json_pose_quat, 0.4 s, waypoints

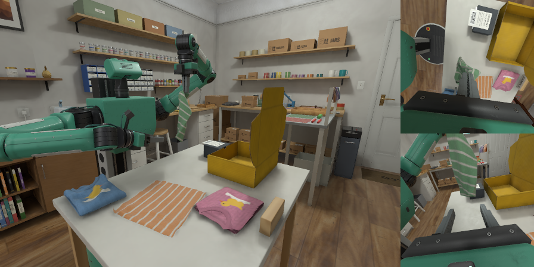R 470 -107 186, 0 98 -22, 100 0 1, 59. L 468 91 380, 0 0 -100, 100 0 0, 2. Base. Camera 1094 -590 401, -60 76 -25, 78 62 0
{"right": {"position": [0.470, -0.107, 0.186], "rotation": [0.440, -0.549, -0.555, -0.444], "gripper": 0.059}, "left": {"position": [0.468, 0.091, 0.380], "rotation": [0.001, -0.707, -0.707, 0.003], "gripper": 0.002}, "base": [0.000, 0.000, 0.000]}

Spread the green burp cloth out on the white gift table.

{"left": {"rotation": [0.000, -0.707, -0.707, 0.003], "gripper": 0.000}}
